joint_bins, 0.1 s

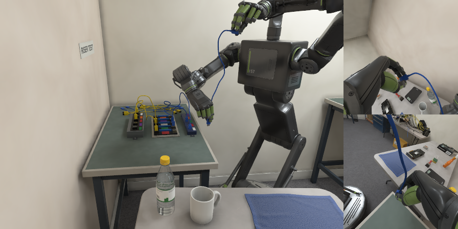R joints 63 5 -44 63 80 -90 -30, 503 49 187, -30 4 -95, 15 99 -1, 0, tips 15 36 124, 17 55 125, 7 46 63, -10 43 56, -22 42 51. L joints 146 37 -102 123 -117 90 -74, 465 127 547, 65 -1 -76, -72 -32 -61, 12, tips 14 -32 124, 24 -59 125, 6 -59 125, -10 -43 56, -22 -42 50. Torso joints 455. Base. Camera 1169 701 553, -55 -76 -35, -81 59 -1

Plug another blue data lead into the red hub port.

121 140 133 150 130 125 139 1 128 128 128 128 128 128 128 128 128 128 128 128 128 128 128 121 127 130 131 129 121 131 0 128 128 128 128 128 128 128 128 128 128 128 128 128 128 128 128 128 128 128
